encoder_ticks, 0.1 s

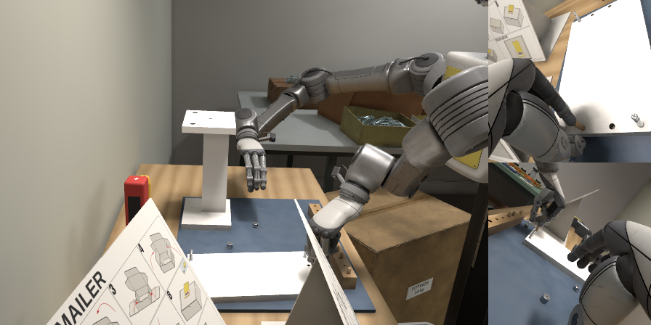R joints 59 57 -81 83 -19 45 76, 611 -109 95, 1 48 -88, -1 88 48, 98, tips 9 -6 134, 25 109 135, 7 108 136, -11 109 131. L joints 89 56 -121 139 36 -84 145, 513 212 62, -1 3 -100, -87 -50 0, 6, tips 16 -35 134, 16 -67 136, 7 -47 80, -11 -44 71. Torso joints 684. Base. Camera 805 1023 590, -13 -93 -35, -99 12 6
2718,2693,1124,2992,1830,2560,2918,98,9,-6,134,25,109,135,7,108,136,-11,109,131,3058,2688,668,3625,2452,1090,3698,6,16,-35,134,16,-67,136,7,-47,80,-11,-44,71,684,0,0,2048

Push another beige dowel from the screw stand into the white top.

2719,2691,1124,2990,1830,2561,2918,98,9,-7,134,25,109,136,7,108,136,-11,109,131,3032,2683,678,3613,2441,1086,3693,6,15,-35,134,17,-66,136,6,-47,79,-11,-43,71,683,0,0,2048
